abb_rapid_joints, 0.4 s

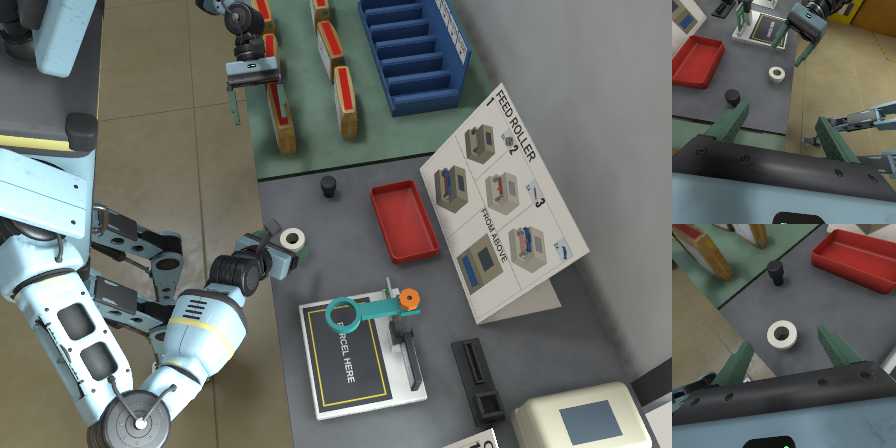R joints 61 64 -72 126 -137 30 16, 427 -157 848, 46 62 -64, 81 -59 1, 90. L joints 118 58 -116 118 -45 30 -68, 418 115 950, 0 -81 -58, -100 1 -1, 93. Torso joints 443. Base. Camera 439 -758 1875, 9 52 -85, 98 -18 -1
T_ROB_R: MoveAbsJ [61.3,63.9,-71.9,126.2,-137.1,30.3,16.0], vmax, fine, tool0;
T_ROB_R: g_MoveTo 89.9;
T_ROB_L: MoveAbsJ [117.6,57.8,-116.3,117.8,-44.8,29.8,-68.4], vmax, fine, tool0;
T_ROB_L: g_MoveTo 93.1;
Set_torso [443.1];
Set_base [0.0,0.0,0.0];

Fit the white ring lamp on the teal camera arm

T_ROB_R: MoveAbsJ [58.8,59.1,-71.1,122.9,-141.5,31.3,17.7], vmax, fine, tool0;
T_ROB_R: g_MoveTo 74.9;
